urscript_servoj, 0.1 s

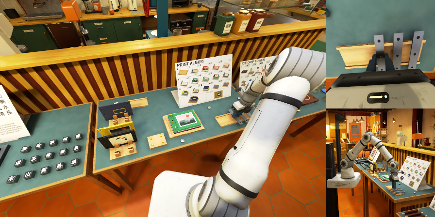R joints 24 40 98 0 42 131, 573 -225 17, 0 0 -100, 43 -90 0, 23. Torso joints 466. Base. Head 9 49. Camera 1 162 667, 65 10 -75, 16 -99 0
servoj([0.4143, 0.6974, 1.7149, 0.0019, 0.7341, 2.2815])
rq_move(202)
set_torso([0.466])
set_base([0.000, 0.000, 0.0000])
set_head([0.1563, 0.8549])

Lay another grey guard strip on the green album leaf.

servoj([0.4085, 0.6521, 1.7196, 0.0014, 0.7740, 2.2573])
rq_move(254)
set_head([0.1552, 0.8552])
